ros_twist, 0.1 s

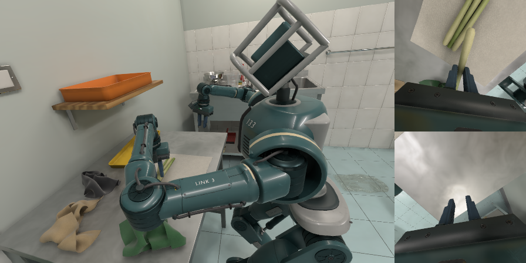R 395 -340 911, 14 -2 -99, 92 -37 14, 26. L 457 111 902, 0 0 -100, -93 -37 0, 15. Base. Camera 121 606 1330, 28 -86 -42, -96 -26 -10

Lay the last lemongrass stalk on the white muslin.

right_twist: {linear: {x: 0.000, y: 0.000, z: 0.000}, angular: {x: 0.00, y: 0.00, z: 0.00}}
right_gripper: {position: 0.026}
left_twist: {linear: {x: 0.087, y: -0.175, z: -0.012}, angular: {x: -0.07, y: 0.02, z: -0.53}}
left_gripper: {position: 0.010}
cmd_vel: {linear: {x: 0.000, y: 0.000}, angular: {z: 0.00}}
